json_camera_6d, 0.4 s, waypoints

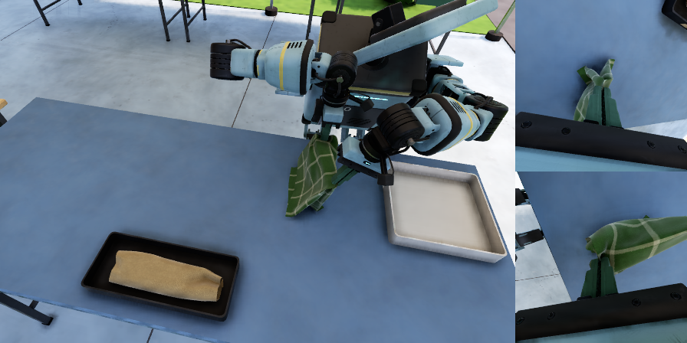R 197 -107 852, -2 65 76, -14 75 -65, 3. L 206 21 744, -40 55 73, -90 -36 -23, 2. Base. Camera 750, 3 -65 -76
{"right": {"position": [0.197, -0.107, 0.852], "rotation": [0.989, 0.125, -0.076, -0.145, 0.749, -0.647], "gripper": 0.003}, "left": {"position": [0.206, 0.021, 0.744], "rotation": [-0.137, 0.757, -0.639, -0.904, -0.359, -0.231], "gripper": 0.002}, "base": [0.000, 0.000, 0.000]}

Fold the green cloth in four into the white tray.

{"right": {"position": [0.197, -0.108, 0.852], "rotation": [0.989, 0.126, -0.077, -0.145, 0.749, -0.646], "gripper": 0.002}, "left": {"position": [0.206, 0.021, 0.744], "rotation": [-0.137, 0.756, -0.640, -0.904, -0.359, -0.231], "gripper": 0.000}, "base": [0.005, 0.069, -0.004]}
